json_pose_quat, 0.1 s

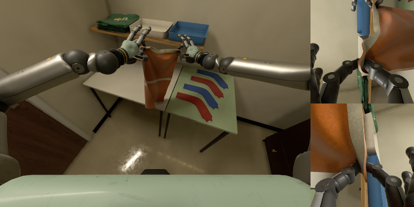R 808 -154 1206, 84 51 -18, 25 -7 97, 0, tips 0 -10 145, 23 78 145, 0 7 148, -23 78 145. L 665 59 1292, 87 -46 -18, -14 14 -98, 0, tips 0 10 146, 23 -78 145, 0 -6 148, -23 -78 145. Base. Head 0 53. Camera 131 0 1544, 60 0 -80, 0 -100 0
{"right": {"position": [0.808, -0.154, 1.206], "rotation": [0.260, 0.437, 0.631, 0.586], "gripper": 0.000, "thumb": [0.000, -0.010, 0.145], "index": [0.023, 0.078, 0.145], "middle": [0.000, 0.007, 0.148], "ring": [-0.023, 0.078, 0.145]}, "left": {"position": [0.665, 0.059, 1.292], "rotation": [0.345, -0.378, 0.670, -0.538], "gripper": 0.000, "thumb": [0.000, 0.010, 0.146], "index": [0.023, -0.078, 0.145], "middle": [0.000, -0.006, 0.148], "ring": [-0.023, -0.078, 0.145]}, "base": [0.000, 0.000, 0.000], "head": [0.000, 0.918]}

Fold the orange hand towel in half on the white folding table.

{"right": {"position": [0.812, -0.153, 1.233], "rotation": [0.321, 0.414, 0.622, 0.582], "thumb": [0.000, 0.023, 0.123], "middle": [0.000, -0.042, 0.106]}, "left": {"position": [0.662, 0.064, 1.295], "rotation": [0.352, -0.377, 0.666, -0.539], "thumb": [0.000, -0.024, 0.122], "middle": [0.000, 0.041, 0.106]}, "head": [-0.003, 0.918]}
